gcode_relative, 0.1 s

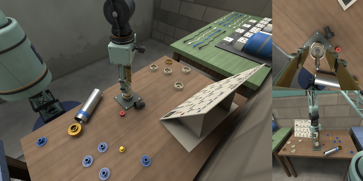R 405 -511 123, 0 0 -100, -80 -59 0, 65. Camera 136 -888 584, 44 50 -74, 75 -67 0

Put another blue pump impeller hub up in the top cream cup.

G91 G1 X0.0 Y0.1 Z8.4
